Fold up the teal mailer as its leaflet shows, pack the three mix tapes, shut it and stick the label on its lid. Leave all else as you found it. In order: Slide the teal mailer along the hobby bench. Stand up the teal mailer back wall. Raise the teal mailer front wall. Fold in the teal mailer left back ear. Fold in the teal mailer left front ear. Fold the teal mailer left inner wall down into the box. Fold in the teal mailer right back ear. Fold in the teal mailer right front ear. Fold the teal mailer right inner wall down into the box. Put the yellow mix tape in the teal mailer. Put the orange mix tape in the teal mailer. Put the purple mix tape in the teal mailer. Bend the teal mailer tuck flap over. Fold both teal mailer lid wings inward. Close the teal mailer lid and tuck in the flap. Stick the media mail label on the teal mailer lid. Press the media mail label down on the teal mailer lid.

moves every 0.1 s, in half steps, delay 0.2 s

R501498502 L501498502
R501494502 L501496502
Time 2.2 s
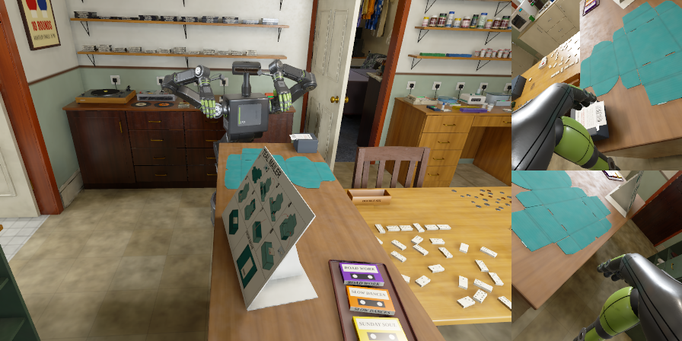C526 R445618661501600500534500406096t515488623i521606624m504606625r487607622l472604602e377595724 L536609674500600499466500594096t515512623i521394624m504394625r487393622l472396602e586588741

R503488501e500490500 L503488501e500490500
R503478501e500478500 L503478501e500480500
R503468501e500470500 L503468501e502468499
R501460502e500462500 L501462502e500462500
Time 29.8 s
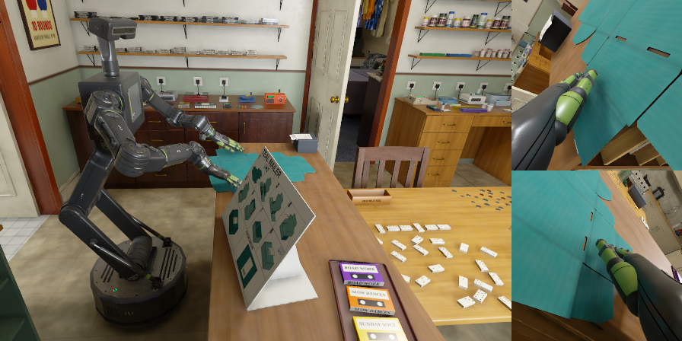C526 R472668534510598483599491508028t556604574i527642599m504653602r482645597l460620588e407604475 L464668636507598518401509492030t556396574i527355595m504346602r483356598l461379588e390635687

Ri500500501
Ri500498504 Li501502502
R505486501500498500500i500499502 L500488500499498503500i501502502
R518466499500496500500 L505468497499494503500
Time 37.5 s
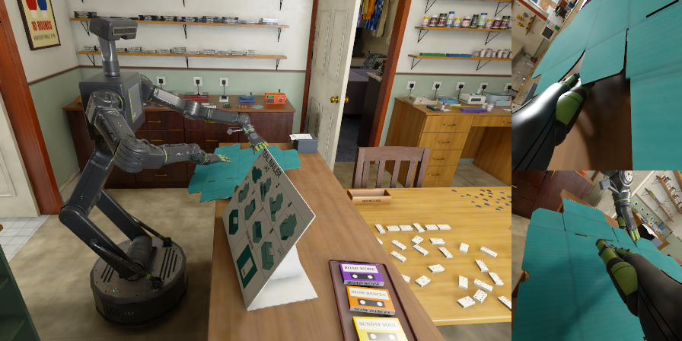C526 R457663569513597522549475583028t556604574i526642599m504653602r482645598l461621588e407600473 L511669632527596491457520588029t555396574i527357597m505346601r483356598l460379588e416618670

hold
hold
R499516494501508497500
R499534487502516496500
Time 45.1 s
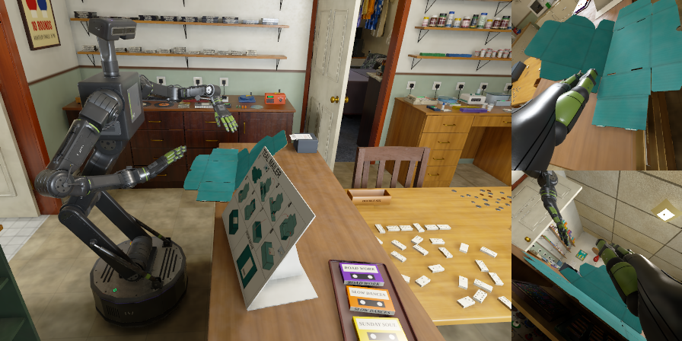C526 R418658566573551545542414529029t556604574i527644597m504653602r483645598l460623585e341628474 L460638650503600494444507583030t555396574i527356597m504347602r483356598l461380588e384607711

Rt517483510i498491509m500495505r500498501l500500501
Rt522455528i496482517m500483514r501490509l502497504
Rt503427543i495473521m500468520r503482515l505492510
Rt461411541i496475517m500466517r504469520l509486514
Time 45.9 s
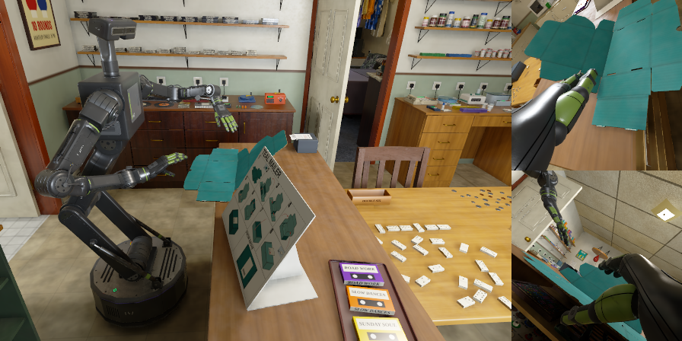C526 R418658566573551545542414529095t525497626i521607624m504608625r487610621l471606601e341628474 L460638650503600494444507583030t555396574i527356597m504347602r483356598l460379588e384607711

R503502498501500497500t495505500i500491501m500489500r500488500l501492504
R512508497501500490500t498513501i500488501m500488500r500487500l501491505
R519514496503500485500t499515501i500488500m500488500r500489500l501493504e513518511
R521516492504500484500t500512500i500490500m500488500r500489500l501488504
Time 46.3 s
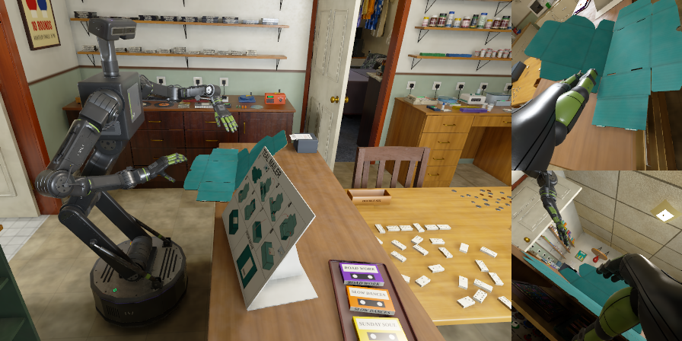C526 R420659566575549545539413529086t515496624i521596626m504598625r487598622l471598605e342629474 L460638650503600494444507583030t555396574i527356597m504347602r483356598l460379588e384607711

R522514494505500485500t500511500i500489500m500488500r500488500l501491503
R530510496504500486500t500512500i500489500m500488500r500489500l500490502
R538508498502500487500t500511500i500490500m500488500r500488500l500487500
R542506501503500489500t500510500i500489500m500488500r500488500
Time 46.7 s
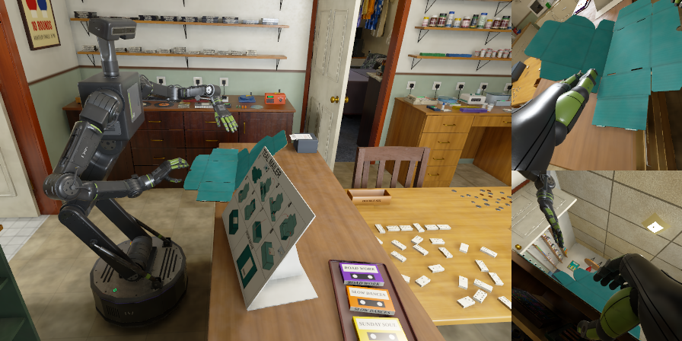C526 R424661565579539547530408526060t515509625i521584626m504585625r487585622l472588609e345632476 L460638650503600494444507583030t555396574i527356597m504347602r483356598l460379588e384607711

R542506501503500489500t500509500i500488500m500488500r500488500l500490500
R544506500503500489500t500509500i500494500m500495500r500494500l500495500
R534504499502500492500t500503500i500495500m500495500r500495500l500495500
R516500500i500498500m500499500l500496500
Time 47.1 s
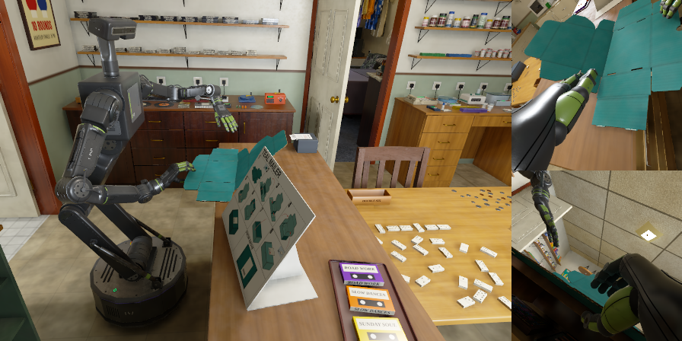C526 R435663565583530547521405524031t515523625i521569626m504569626r487570622l472573609e353637480 L460638650503600494444507583030t555396574i527356597m504347602r483356598l460379588e384607711

R502498499t500505498i500495499m500497499 L499498498
Rt500503500i500499500m500499500
Rt500508498i500495499m500498499r500494500l500494500
Rt500501500i500497500m500497500r500496500l500496500
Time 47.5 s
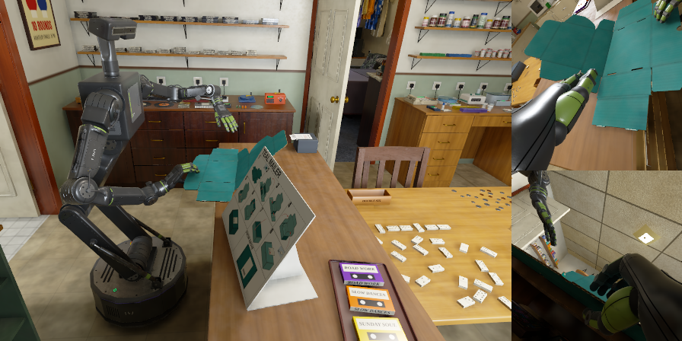C526 R437663565583529547519405524024t515527624i521565625m504567625r487568622l472569609e355638481 L460638650503600494444507583030t555396574i527356597m504347602r483356598l460379588e384607711

Rt500503500i500495500m500495500r500494500l500494500
Rt500501501i500496500r500494500l501494500
Rt500502501i500495500m500496500r500494500
Rt500503500i500495500m500495500r500494500l500494500
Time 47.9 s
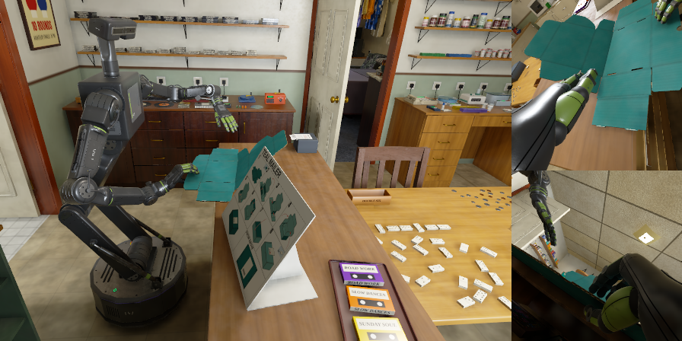C526 R437663565583529547520405524016t515531624i521561625m504562625r487561622l472562609e355638481 L460638650503600494444507583030t555396574i527356597m504347602r483356598l460379588e384607711

Rt500504500i500496500r500494500l500495500
Rt500505500i500495500m500495500r500494500l500494500
Rt500504500i500495500m500495500
Rt500505500i500495500m500495500
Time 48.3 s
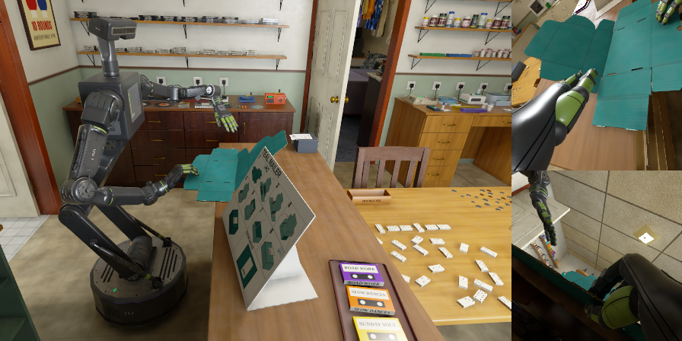C526 R437663565583529547520405524006t515535624i521555625m504557625r487553622l472555610e355638480 L460638650503600494444507583030t555396574i527356597m504347602r483356598l460379588e384607711

Rt500505500i500500499m500495500
Rt501512496i500493497m500498499r500497500l500497500
Rt502524489i499485493m500496496 Ll501500500
Rt504532483i498479491m500493495 Ll501500500
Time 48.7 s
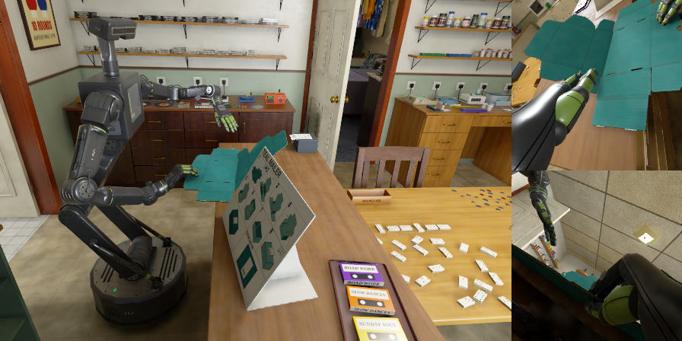C526 R437663565583529547519405524001t515537625i521554626m504553626r487551622l472553609e355638480 L460638650503600494444507583030t555396574i527356597m504347602r483356598l460379587e384607711

Rr501495497
Ri497478490m501492496r501493497 Ll499500500
R500496500501500506500
R502490499502502522500m501493497r501495498
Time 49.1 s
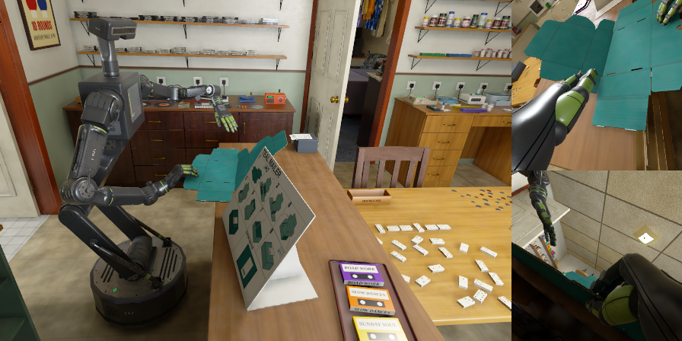C526 R437663565583529547519405524000t516540624i522553626m504552624r487549622l472550609e355638481 L460638650503600494444507583030t555396574i527356597m504347602r483356598l461380589e384607711

R503486498500502532500 Ll500500499
R503486498500500532500e473486490
R503486498500500528500
R503488498499500526500 Ll500497496
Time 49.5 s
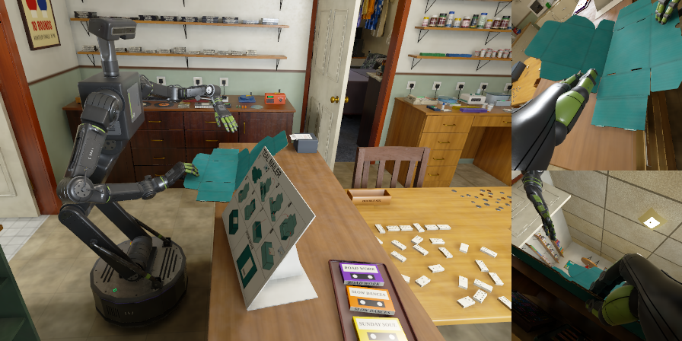C526 R438661565577543548537410523000t516539624i522552626m505551624r487549622l472550609e352636479 L460638650503600494444507583030t555396574i527356597m504347602r483356598l461382591e384607711

R504490500498500524500
R504492500498500524500
R503492498498502524500
R503490498500502523500e468514524
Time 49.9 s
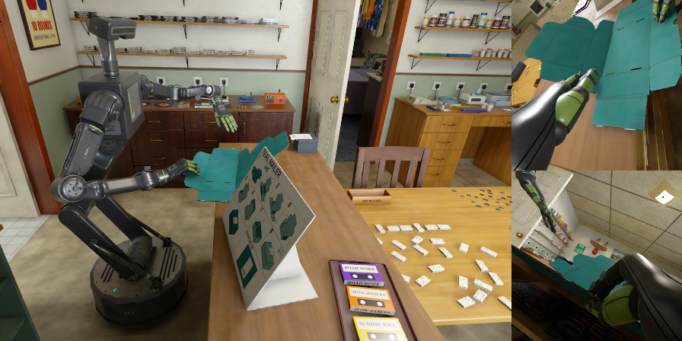C526 R439659565568556548552418523000t516539624i522552626m505552624r487549622l472550609e346636480 L460638650503600494444507583030t555396574i527356597m504347602r483356598l461381590e384607711

R503490498501500521500
R503492498502498522500i497480490m499494497r502494497
R506494499499500526500
R510494497499500533500
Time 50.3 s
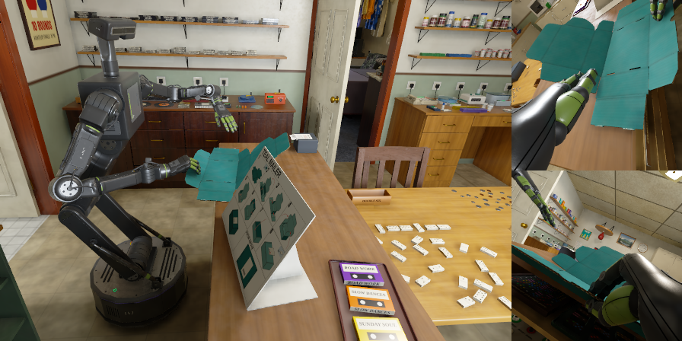C526 R439657565559564549563426522000t516539624i522552626m505552624r487549622l472550609e346635479 L460638650503600494444507583030t555396574i527356597m504347602r483356598l461381590e384607711

R511494496499500538500
R512494497499500538500
R511492498500500539500 Ll499497497
R511490498498500540500
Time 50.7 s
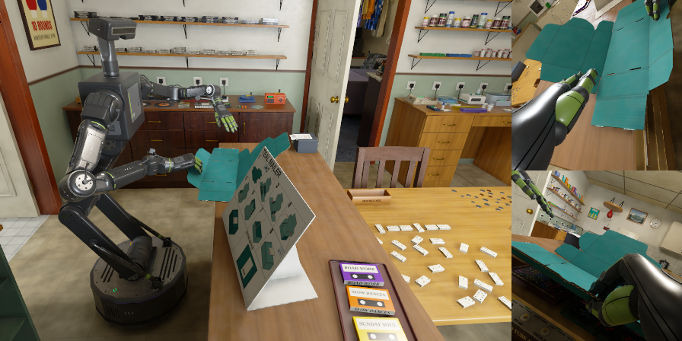C526 R441656565542577548579443522000t516539624i521552626m504551624r488549622l472550609e365625469 L460638650503600494444507583030t555396574i527356597m504347602r483356598l461381590e384607711

R511492498498500540500 Ll500500499
R512494497500500539500 Ll500500499
R513494499500500539500
R513494499498500540500
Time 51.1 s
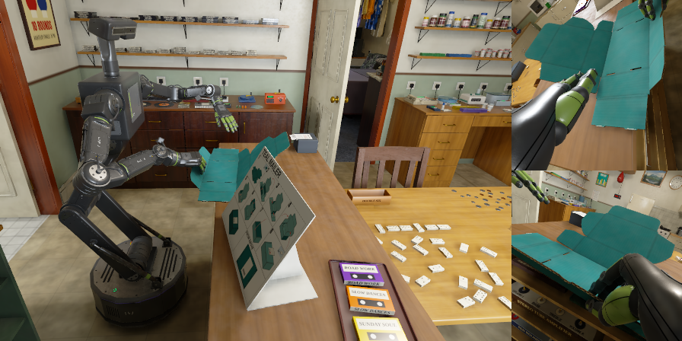C526 R443655565523585548590463522000t516539624i521552626m504552624r488549622l472550609e376619467 L460638650503600494444507583030t555396574i527356597m504347602r483356598l461380589e384607711

R513496499498500540500 Ll499496495
R513498499500500539500
R514498501500500539500t502532484m501495498r501493496
R514498501500500539500
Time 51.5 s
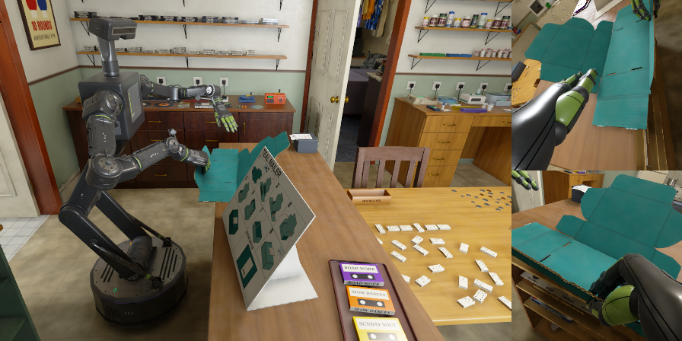C526 R446653564499588548597489522000t516539624i521552626m504551624r488549622l472550609e386613467 L460638650503600494444507583030t555396574i527356597m504347602r483356598l461380589e384607711

R514500501501498537500e540490516
R519498505500494523500
R525498506499488510500
R528498509499486503500
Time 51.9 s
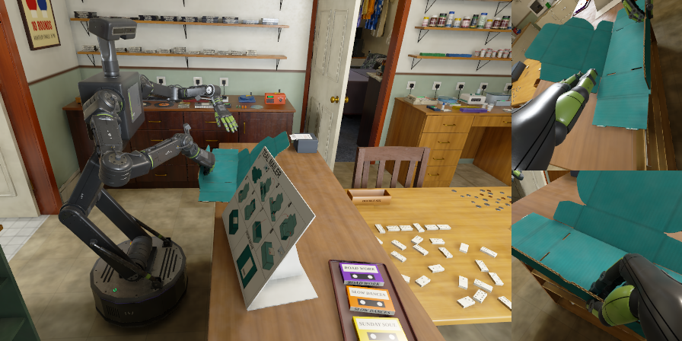C526 R449653565475584549596515524000t516539624i521552626m504551624r487549622l472550609e396610470 L460638650503600494444507583030t555396574i527356597m504347602r483356598l461380588e384607711

R528498509500486500500
R527498510500484500500
R528498509500484500500
R528498509498486501500
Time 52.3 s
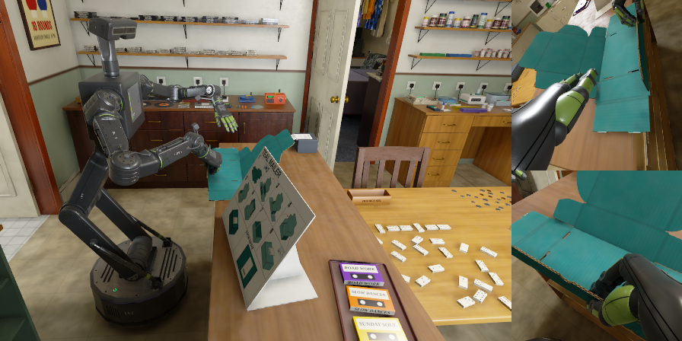C526 R456653566469583546593515535000t516539624i521552626m504551624r487549621l472550609e402611474 L460638650503600494444507583030t555396574i527356597m504347602r483356598l461380588e384607711

R528498509498486501500
R528498509498486501500
R526500508500486500500
R517506506501488495500
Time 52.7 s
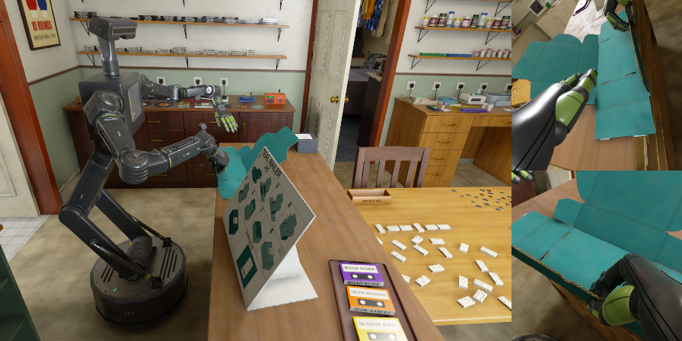C526 R462652568464584542588516544000t516539624i521552626m504551624r487549622l472550609e408613479 L460638650503600494444507583030t555396574i527356597m504347602r483356598l461379588e384607711

R511510503501492490500
R503508501500496493500
R499508498
Ri498479489m500497498 L500500500
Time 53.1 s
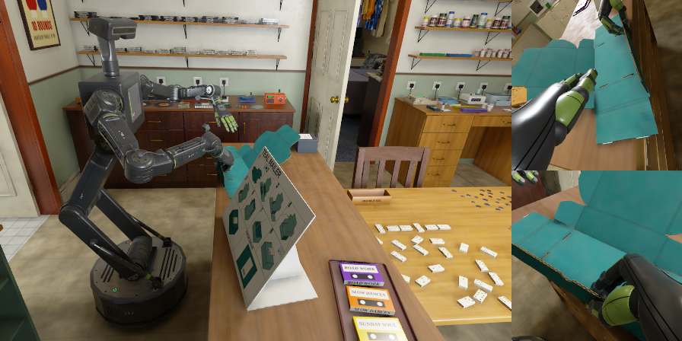C526 R465653569466585541586511550000t516539624i521552625m504550624r487547621l472550609e409613481 L460638650504600494444507583030t555396574i527356597m504347602r483356598l461379588e384607711

hold
hold
Lt512509505i497506506m500510509r500502502l500501500
Lt523535522i493517516m499550524r501525518l500508506
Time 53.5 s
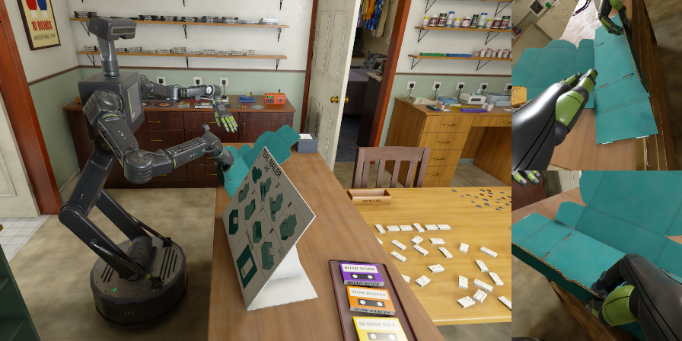C526 R465653569466585541586510550000t516539624i520552625m504550624r487547621l472550609e409614481 L460638650503600494444507583030t555396574i527356597m504347602r483356598l461379588e384607711

Lt512565539i490529522m500593505r504576517l506544516
Lt476586545i492529519m502592465r507597479l515573493
Lt442582528i495522511m502555453r506571450l516567465
Lt451549512m502516470r503527453l505535458
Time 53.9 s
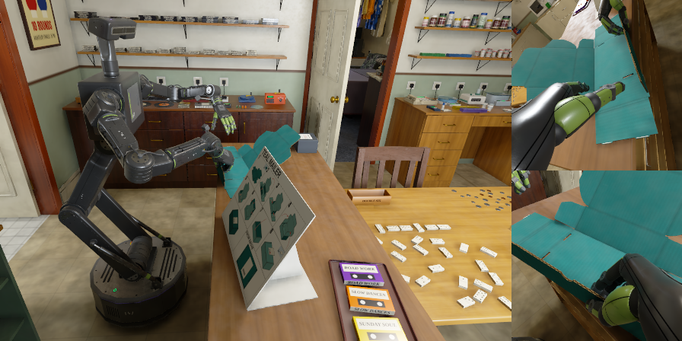C526 R465653569466585541586510550000t516539624i520552625m504550624r487547621l472550609e409614481 L460638650503600494444507583026t576442605i518379616m504424620r485411620l466409606e384607711

Lt473527498l505508474
Lt492511497m500501494l504500491
Rt501532483m500498499r501496498 Lt493506498l502499496
hold
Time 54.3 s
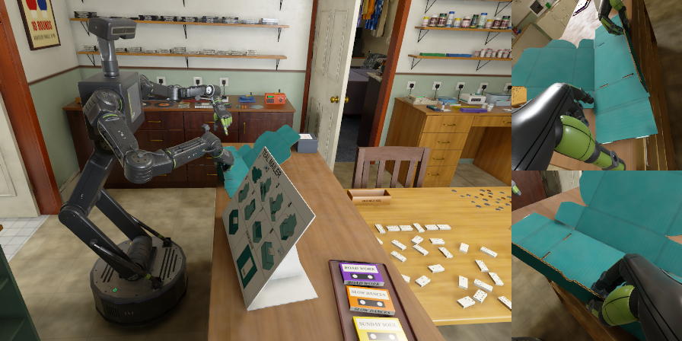C526 R465653569466585541586511550000t516539624i520552625m504550624r487547621l472550609e409614481 L460638650503600494444507583069t521510624i515395623m506457578r490460567l477462562e384607711

Lm500500499
hold
Lt499500500
L519504500498492501500
L548512502494478506500
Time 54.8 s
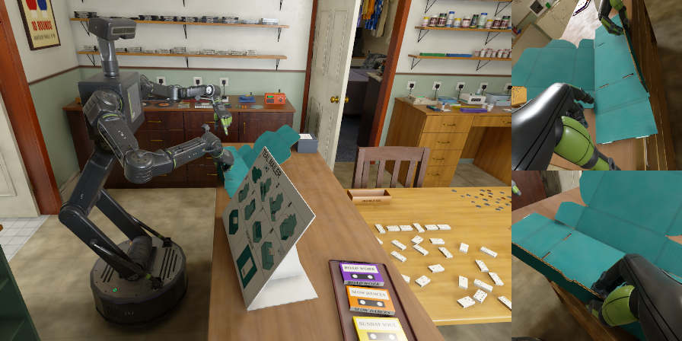C526 R465653569466585541586511550000t516539624i520552625m504551624r487547621l472550609e409614481 L460638650503600494444507583072t516512623i515395623m506457574r490460566l478461560e384607711

L567518503493468509500
L572518504493464509500
L574518503492466507500
L573520501492468507500e540506469
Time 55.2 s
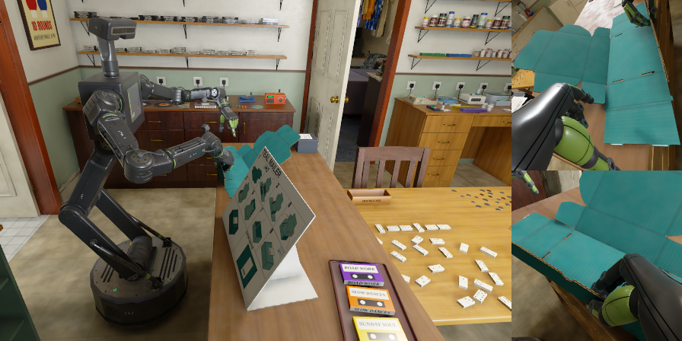C526 R465653569466585541586511550000t516539624i520552625m504551624r487547621l472550609e409614481 L470642650500600490430507571072t515512623i515395623m506457574r490460566l478461560e389609708

L568538502495476503500
L564562502
L551564484500498500500
L534542459
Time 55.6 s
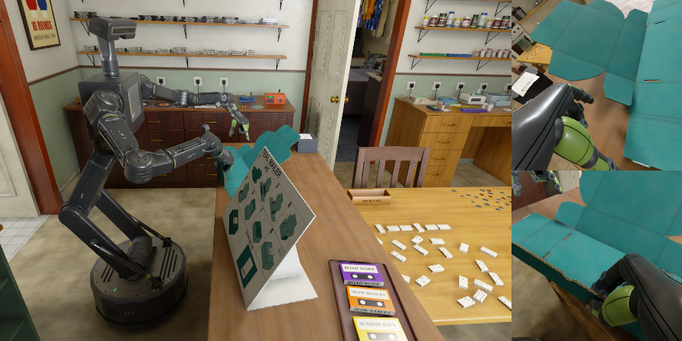C526 R465653569466585541586510550000t516539624i520552625m504551624r487547621l472550609e409614481 L486649651498599485417507556072t515512623i515395623m506457574r490460566l478461560e397611701

L502512457502502496500
Rt500532483r501497499 L468486477505504492500
L451472492507506491500
L451466487508508490500
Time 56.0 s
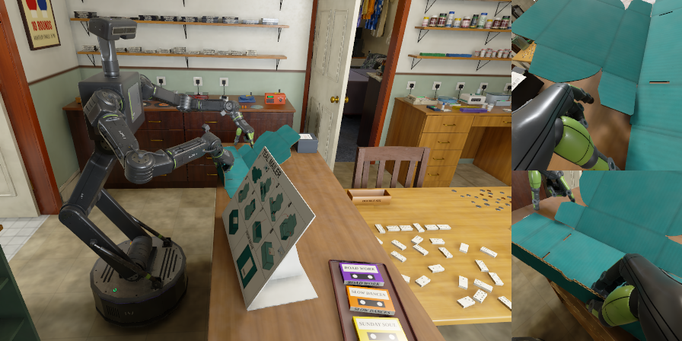C526 R465653569466584541586511550000t516539624i520552625m504551624r487547621l472550609e409614481 L490656644499599486418507557072t515512623i515395623m506457574r490460566l478461560e403615693

L459468471508510490500
L466476455508510490500
L473486446507512491500
L482494441504514495500i502499500
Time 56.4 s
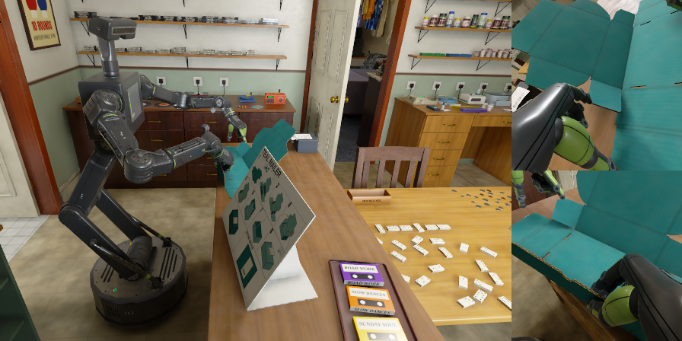C526 R465653569466585541586510550000t515539624i520552625m504551624r488547621l472550609e409614481 L481649640506599492422510562071t515512623i514395623m506457574r490460566l478461560e397614699

L495502440505518497500i503499500
L511504445505520497500
Rm501498500 L524510451503520498500
L534518455502520496500
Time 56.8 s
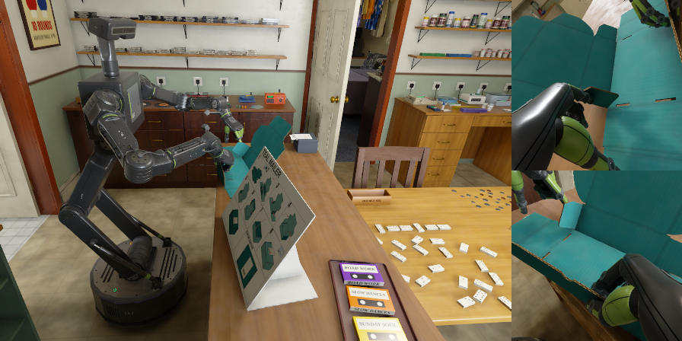C526 R465653569466585541586510550000t516539624i520552625m504551624r488547621l472550609e409614481 L479649627510599495431510571071t515512623i515396624m506457574r490460566l478461560e401616694

L527516468502514496500i501500500
L512506486i500501500
L490490511498496501500i500503501
L468474533497488502500i500503501e475486540
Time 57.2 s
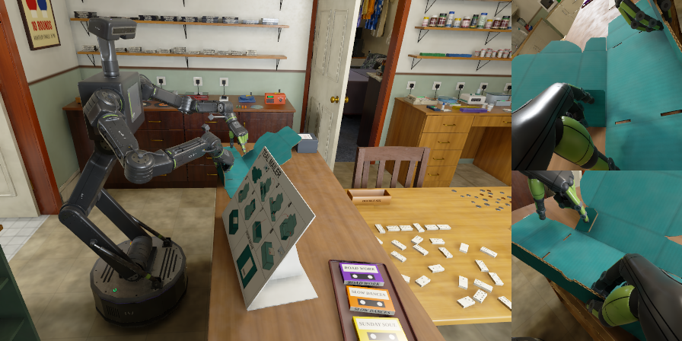C526 R465653569466585541586510550000t516539624i520552625m505551625r488547621l472550609e409614481 L485652620511599496438510578071t515512623i516396624m506457574r490460566l478461560e407617688

L462454546498482504500i500504501
L470434548498482504500
L473428537i499496499
L468434521i499494499
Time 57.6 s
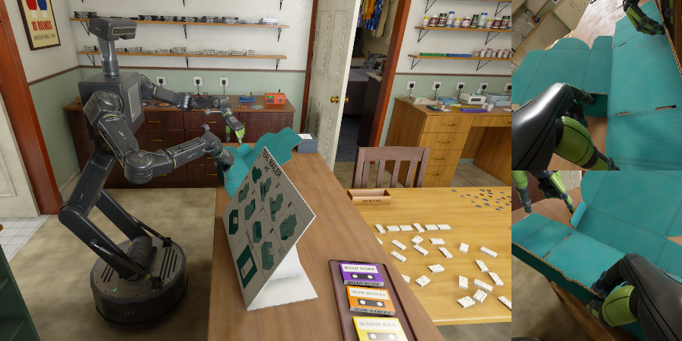C526 R465653569466585541586510550000t516539624i520552625m505551625r488547621l472550609e409614481 L478642628509599494430511571069t515512623i516401625m506457574r490460566l478461560e402612696

L449456512499506503500
L426484509499514503500
L411502506498518501500
L407508504498518501500
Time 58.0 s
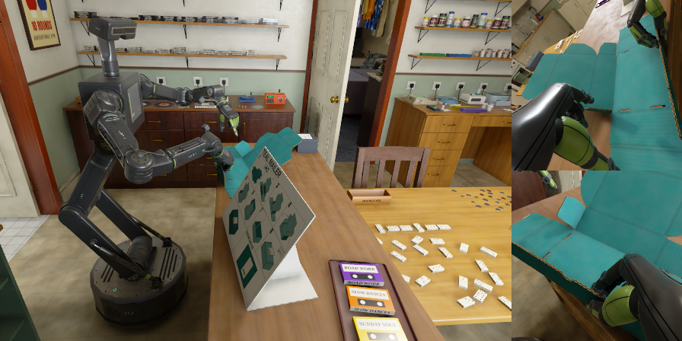C526 R465653569466585541586510550000t516539624i520552625m505551625r488547621l472550609e409614481 L467633632508599494433510573072t515512623i515395624m506457574r490460566l478461560e396608703

L408506505499520503500
L408506505499520503500
L419518501499516503500
L439536499499512503500
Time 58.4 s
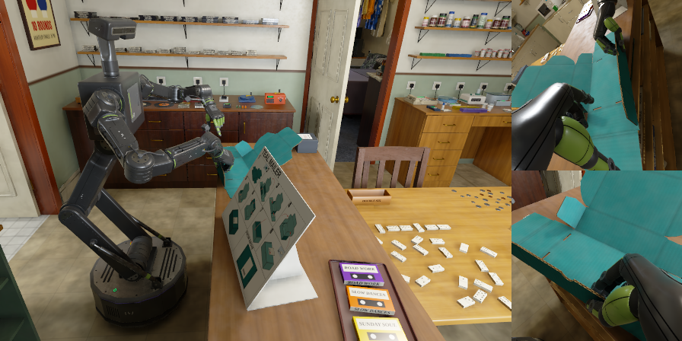C526 R465653569466585541586510550000t516539624i520552625m505551625r488547621l472550609e409614481 L447635633507599492444510582072t515512623i515395624m506457574r490460566l478461560e383607712

L465558495498508501500
L485578490
L512564493
L544528500
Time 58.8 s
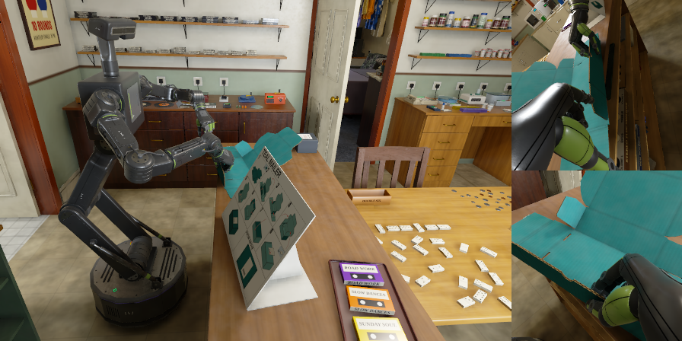C526 R465653569466585541586510550000t516539624i520552625m505551625r488547621l472550609e409614481 L438647633506599491449511585072t515512623i515395624m506457574r490460566l478461560e375609714

L561504501
L564496495
L562498482i499498499
L556498469
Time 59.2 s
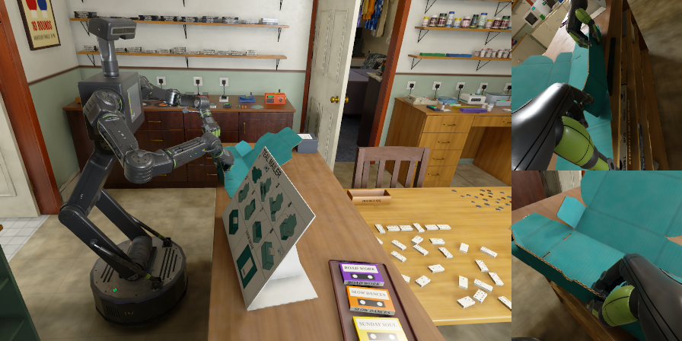C526 R465653569466585541586510550000t516539623i520552625m505551625r488547621l472550609e409614481 L450651632505599491449510585071t515512623i516396624m506457574r490460566l478461560e382613709

L545498457
L531498447i499497499
L511498440e539508468
L494498439
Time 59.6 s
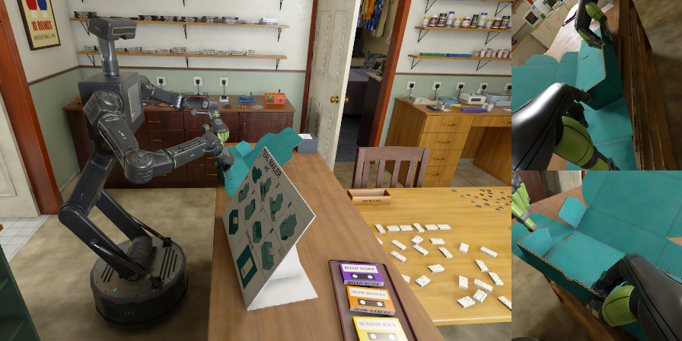C526 R465653569466585541586510550000t516539624i520552625m505551625r488547621l472550609e409614481 L460651623505599491449510585071t515512623i515395624m506457574r490460566l478461560e393617701

L477498442i500498499
L465500444
L469500460
L484500481i501497499
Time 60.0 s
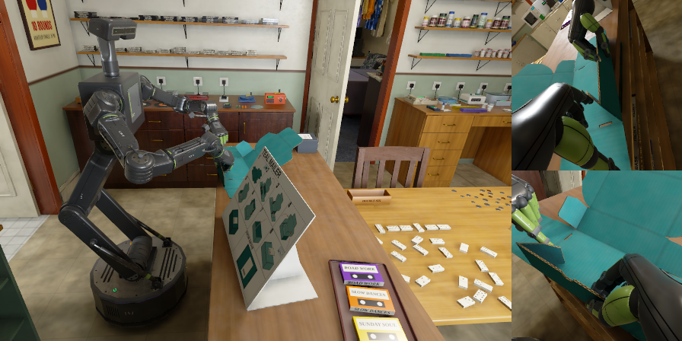C526 R465653569466585541586510550000t516539624i520552625m505551625r488547621l472550609e409614481 L456651611506599491448510585071t515512623i514396624m506457574r490460566l478461560e398619695

L503500510
L519500533i501495498
L528496548i501496499
L529494553
